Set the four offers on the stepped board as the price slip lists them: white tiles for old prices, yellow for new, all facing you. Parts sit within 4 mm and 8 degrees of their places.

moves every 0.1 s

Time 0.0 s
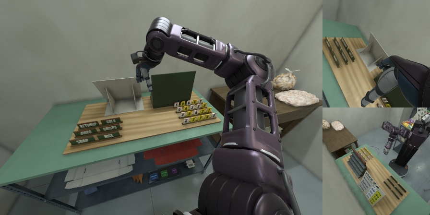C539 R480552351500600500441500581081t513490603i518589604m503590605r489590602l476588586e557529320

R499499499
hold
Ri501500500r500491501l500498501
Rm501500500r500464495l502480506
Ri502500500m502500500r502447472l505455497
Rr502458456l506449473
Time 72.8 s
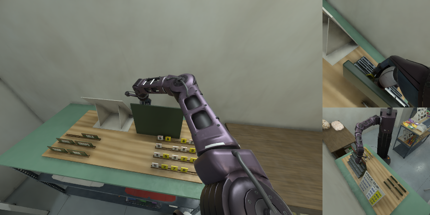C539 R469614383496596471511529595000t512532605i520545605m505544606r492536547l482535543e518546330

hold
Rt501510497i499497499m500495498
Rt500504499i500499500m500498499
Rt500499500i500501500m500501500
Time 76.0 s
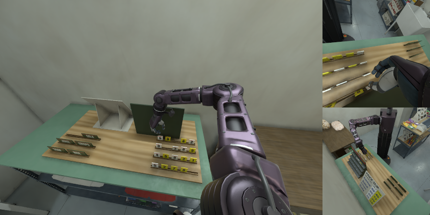C539 R498622347539591516422541454018t513524604i520555605m505554605r492534556l482532550e555552326

R516536503506462496500
R517534507507463496500
R517534511508463496500
R516533514508463497500
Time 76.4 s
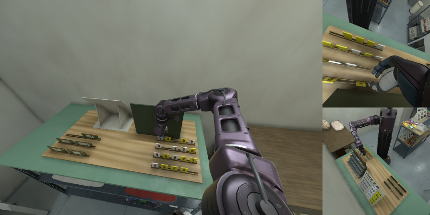C539 R504634351531587539450549429018t513524604i520555605m505554605r492534556l482532550e553557327

R515533516508465498500
R513531515508470499500
R510527512506478500500e499508500
R506522508504486500500
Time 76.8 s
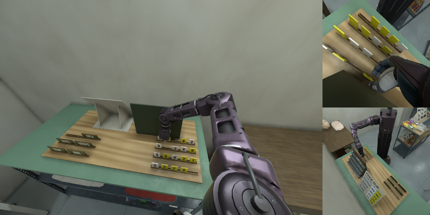C539 R509647358512582556484558420018t513524604i520555605m505554605r492534556l482532550e553561327

R503513504502492500500
R501505500501497500500
hold
hold
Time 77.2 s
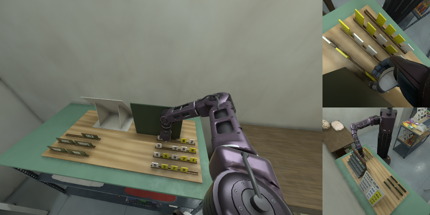C539 R509650359509581558488559420018t513524604i520555605m505554605r492534556l482532550e552562327

R499507499
R499516500
R499520499
R499517498
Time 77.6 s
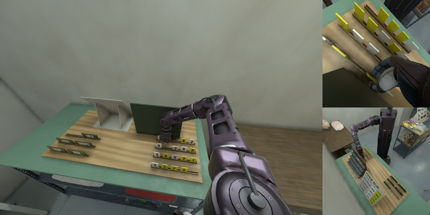C539 R509655359509581558488559420018t513524604i520555605m505554605r492534556l482532550e550565327

R499510498
hold
hold
Rt500505500i500496500m500495500
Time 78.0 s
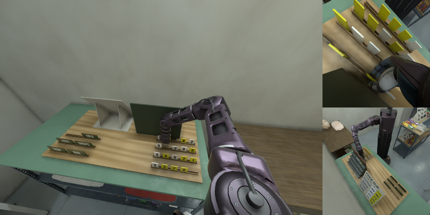C539 R509657359509581558488559420017t513524604i520554605m505554605r492534556l482532550e549566328

hold
Rt500505500i500495500m500495500
Rt500504500i500495500m500495500
Rt500504500i500495500m500495500
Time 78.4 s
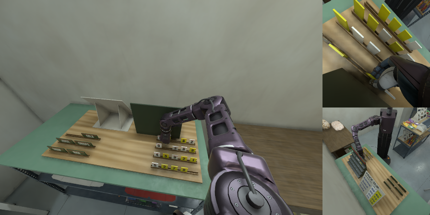C539 R509657359509581558488559420006t513530605i520548605m506548606r492534556l482532550e549566328

Rt499500500i500495500m500499500
R500498499t500503499i499499500m500498499
R499493498t501508498i499498499m499496498r500500499l500501499
R499485496t501512496i499496498m499495497r500500497l501500498
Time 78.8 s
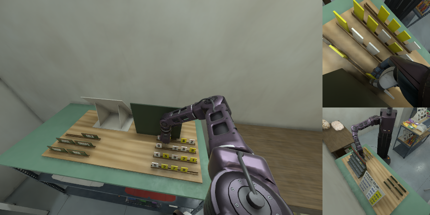C539 R509656358509581558488559420004t513531604i520548606m505548606r492534555l482533549e550566327

R499475494t501510497l501500498
R499469493i499494498m500494498r500500497l501500498
R499470493t500506498l500500498
R499477494r500500498l500500498e507489498
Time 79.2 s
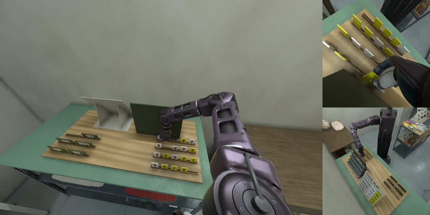C539 R508645356509581558488559420000t513533604i520546605m505546605r492533552l483533546e554561326

R499487496r500500498l500500498e504491499
Rr500500498
R499499499
Rt500507497r500501498l500501499
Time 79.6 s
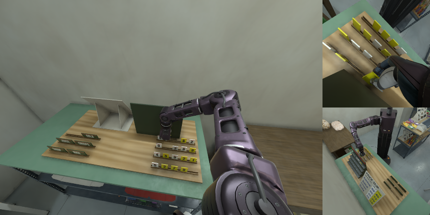C539 R508643356509581558488559420000t513533604i520546605m505545605r492533550l483533545e555559326

hold
R499495498500502500500
R497488496498506500500
R495480493495513501500r499501499l500501499
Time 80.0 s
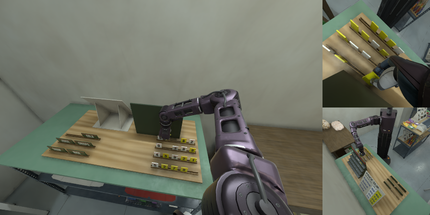C539 R508641355511581557485558420000t513533604i520546605m505545605r492534549l482534544e555558326

R492476491492521501500
R489473490490528502500
R486472489489533503500
R485471489489535504500
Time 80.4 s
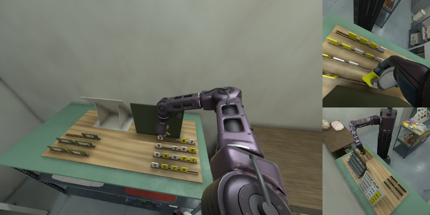C539 R504630351527589537451546426000t513533604i520546605m505545605r491535548l482535543e556556326

R485470491490536505500t500507498r500501499e502491499
R484470494492536505500e504489498
R483468497493537506500
R482467499495538506500
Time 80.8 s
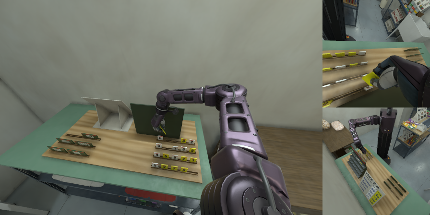C539 R498618348532594512418534454000t513533604i520546605m505545605r491536547l482535543e557552325

R481465502496538505500
R479463507497538504500
R477461511498538503500
R475461515499538502500e490481502
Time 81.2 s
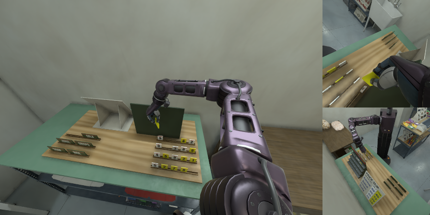C539 R490604351528596492404528500000t513533604i520546605m505545605r491536547l482535543e557549325

R474462518500538501500
R473463522499538500500
R472465527499538500500
R470468531499538500500
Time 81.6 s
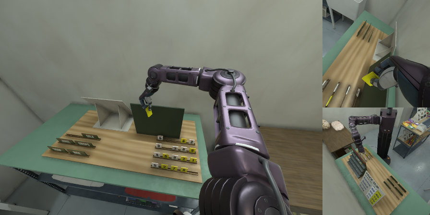C539 R480591359522595480414528542000t513533604i520546605m505545605r491536547l482535543e549541327

R469473534500538500500
R468478537500538501500e456484504
R468484539500538501500e450487502
R469493541501539500500
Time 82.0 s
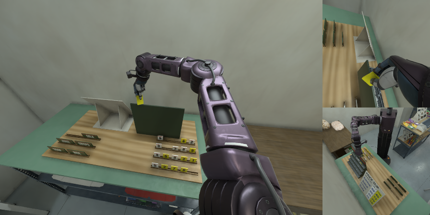C539 R466582375505595470450529582000t513533604i520546605m505545605r491536547l482535543e532535328

R471504540501538499500
R476520534502537497500
R485541523502534494500
R494554511501527492500
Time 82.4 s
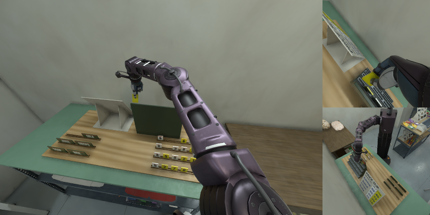C539 R458592387496595470496530595000t513533604i520546605m505545605r491536547l482535543e510540328

R502557501500518492500
R505549496500510494500
R504537495e497515501
R502523496501502498500
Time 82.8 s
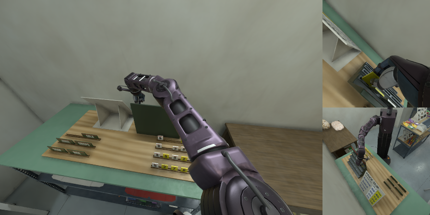C539 R459608387498595470510530595000t513533604i520546605m505545605r491536547l482535543e504550327

hold
R500502497
hold
hold
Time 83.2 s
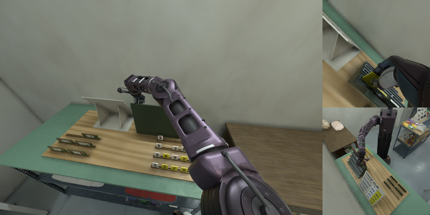C539 R459611387499596471511529595000t513533604i520546605m505545605r491536547l482535543e504550327

R500499499
R499499500
R498500501500500499500
R499501501
